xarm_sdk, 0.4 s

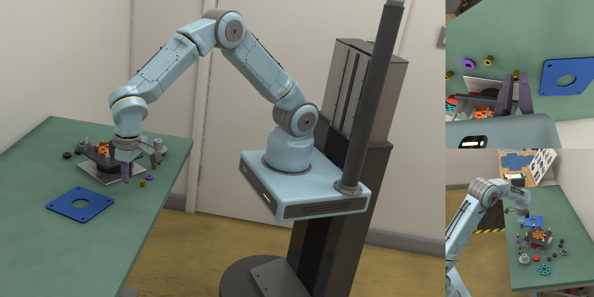R 618 159 52, 0 0 -100, 61 79 0, 11. Base. Camera 825 1254 692, -35 -83 -44, -93 34 11
arm.set_servo_cartesian([617.6, 158.9, 52.4, -179.8, 0.2, 142.4])
arm.set_gripper_position(129)
base.move(0.0, 0.0, 0.0)

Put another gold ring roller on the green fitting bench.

arm.set_servo_cartesian([617.7, 167.7, 22.1, -180.0, 0.2, 142.4])
arm.set_gripper_position(94)
base.move(0.2, -0.1, 0.0)
